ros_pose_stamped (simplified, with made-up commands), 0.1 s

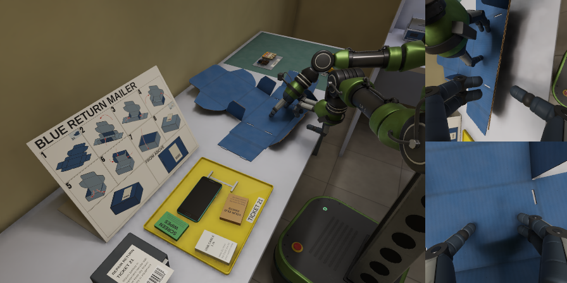R 438 -18 22, 43 -5 -90, 0 -100 5, 71, tips 0 -44 146, 12 44 147, -12 44 146. L 305 59 74, 69 -15 -71, -72 -13 -68, 41, tips 0 30 130, 12 -28 131, -12 -28 131. Base. Camera 13 850 667, 50 -56 -66, -74 -67 1
right_pose: {position: {x: 0.4379, y: -0.0179, z: 0.0222}, orientation: {x: 0.975, y: 0.007, z: 0.219, w: 0.025}}
right_gripper: {position: 0.0715}
right_thumb: {thumb_x: 0.0000, thumb_y: -0.0445, thumb_z: 0.1457}
right_index: {index_x: 0.0115, index_y: 0.0440, index_z: 0.1465}
right_middle: {middle_x: -0.0115, middle_y: 0.0442, middle_z: 0.1464}
left_pose: {position: {x: 0.3047, y: 0.0587, z: 0.0737}, orientation: {x: -0.677, y: 0.629, z: -0.327, w: 0.196}}
left_gripper: {position: 0.0410}
left_thumb: {thumb_x: 0.0000, thumb_y: 0.0298, thumb_z: 0.1296}
left_index: {index_x: 0.0115, index_y: -0.0283, index_z: 0.1306}
left_middle: {middle_x: -0.0115, middle_y: -0.0282, middle_z: 0.1306}
base: {forward: 0.0000, left: 0.0000, turn_left: 0.000}

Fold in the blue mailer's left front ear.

right_pose: {position: {x: 0.4359, y: -0.0192, z: 0.0069}, orientation: {x: 0.977, y: 0.006, z: 0.213, w: 0.032}}
right_gripper: {position: 0.0772}
right_thumb: {thumb_x: 0.0000, thumb_y: -0.0534, thumb_z: 0.1457}
right_index: {index_x: 0.0115, index_y: 0.0436, index_z: 0.1465}
right_middle: {middle_x: -0.0115, middle_y: 0.0384, middle_z: 0.1474}
left_pose: {position: {x: 0.3099, y: 0.1246, z: 0.0635}, orientation: {x: -0.772, y: 0.532, z: -0.249, w: 0.242}}
left_gripper: {position: 0.0439}
left_thumb: {thumb_x: 0.0000, thumb_y: 0.0312, thumb_z: 0.1295}
left_index: {index_x: 0.0115, index_y: -0.0299, index_z: 0.1305}
left_middle: {middle_x: -0.0115, middle_y: -0.0299, middle_z: 0.1305}
base: {forward: 0.0001, left: 0.0001, turn_left: 0.000}
